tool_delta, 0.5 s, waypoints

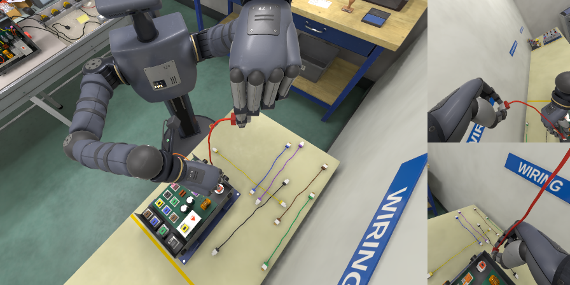R -47 554 167, 13 96 25, 94 -4 -34, 0, tips 15 35 124, 16 57 126, 6 43 74, -10 40 66, -22 39 59. L 23 245 162, -4 95 -31, 12 31 94, 5, tips 16 -32 124, 16 -58 125, 6 -45 63, -10 -43 56, -22 -42 51. Base. Camera 862, -7 90 43, 100 8 0

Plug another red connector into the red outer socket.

R501500500t500507500i501492499m501500499l500500500 L499501500499501501495t501489497i502511496m500500500r500501500l501500500 B500500500
